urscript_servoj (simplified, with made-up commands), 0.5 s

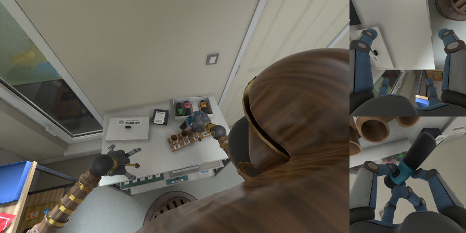R joints -20 -37 37 117 36 -28 -35, 494 -472 199, 85 -7 -53, 52 27 81, 5, tips 0 -51 180, 23 2 179, 0 -26 114, -23 2 179. L joints 64 41 -122 125 20 -84 73, 476 49 202, 30 -15 -94, -95 -7 -30, 195, tips 0 110 179, 110 0 179, 0 -110 179, -110 0 179. Torso joints 618. Base. Camera 91 -42 1051, 46 -33 -83, -58 -81 0
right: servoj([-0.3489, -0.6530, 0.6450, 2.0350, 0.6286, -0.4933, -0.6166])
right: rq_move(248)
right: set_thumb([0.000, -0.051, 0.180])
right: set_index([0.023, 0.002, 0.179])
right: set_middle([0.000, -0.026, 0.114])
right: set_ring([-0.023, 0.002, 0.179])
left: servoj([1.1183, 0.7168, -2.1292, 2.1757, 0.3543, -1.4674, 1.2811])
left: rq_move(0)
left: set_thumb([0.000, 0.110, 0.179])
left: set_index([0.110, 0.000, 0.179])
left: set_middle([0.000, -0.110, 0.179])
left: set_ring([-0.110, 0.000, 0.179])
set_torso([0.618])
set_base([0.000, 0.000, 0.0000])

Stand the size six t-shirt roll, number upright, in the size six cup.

right: servoj([-0.3779, -0.7505, 0.5147, 2.0011, 0.5007, -0.1517, -0.8175])
right: rq_move(255)
right: set_thumb([0.000, -0.045, 0.179])
right: set_index([0.023, 0.000, 0.178])
right: set_ring([-0.022, 0.000, 0.179])
